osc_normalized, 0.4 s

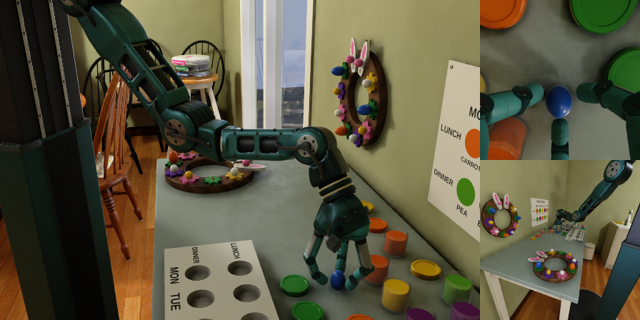R 625 -94 27, 0 0 -100, -87 49 0, 38, tips 0 -27 152, 24 14 152, -23 13 152. Base. Camera 713 -779 521, -35 86 -37, 93 36 -2

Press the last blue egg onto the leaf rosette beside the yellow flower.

[0.000, 0.000, -0.029, 0.000, 0.000, 0.000, 0.50, 0.000, 0.013, 0.000, -0.012, -0.003, -0.003, 0.013, -0.007, 0.000, 0.000, 0.000, 0.000]
